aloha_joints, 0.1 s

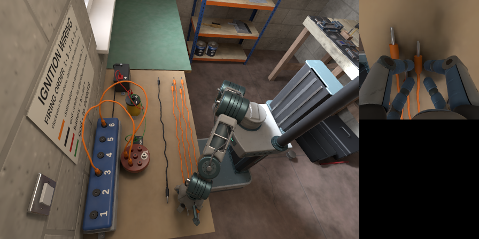R joints 16 -75 48 76 0 56 105, 467 358 847, 0 0 -100, 69 -73 0, 34, tips 0 -27 158, 26 0 158, 0 26 158, -27 0 157. Torso joints 579. Base. Camera 638 479 1715, -20 -53 -83, -98 15 14
[0.288, -1.309, 0.837, 1.330, -0.002, 0.978, 1.838, 0.21, 0.000, -0.027, 0.158, 0.026, 0.000, 0.158, 0.000, 0.026, 0.158, -0.027, 0.000, 0.157, 0.579, 0.000, 0.000, 0.000]

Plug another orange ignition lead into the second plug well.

[0.285, -1.299, 0.858, 1.327, -0.002, 0.958, 1.831, 0.21, 0.000, -0.027, 0.158, 0.027, 0.000, 0.157, 0.000, 0.026, 0.157, -0.027, 0.000, 0.158, 0.579, 0.000, 0.000, 0.000]
